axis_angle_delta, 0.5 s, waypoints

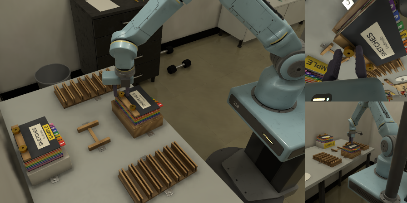R 583 -196 877, 0 0 -100, -96 29 0, 30. Base. Camera 806 508 1507, -32 -67 -67, -92 39 5

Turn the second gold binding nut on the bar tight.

position: 0.3 -1.4 0.0; rotation: 0.00 0.00 1.00 61.2
base: 0.0 0.0 0.0
